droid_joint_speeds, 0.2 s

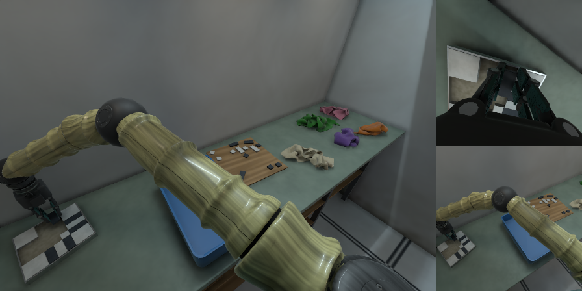R joints 104 -12 47 57 -49 -62 38, 852 243 53, 0 0 -100, 26 -97 0, 25. Torso joints 664. Base. Camera 122 -50 707, 66 -46 -60, -57 -82 0

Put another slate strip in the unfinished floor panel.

[-0.02, 0.00, -0.02, 0.00, 0.00, 0.03, 0.00, 0.82, 0.000, 0.000, 0.000, 0.00]
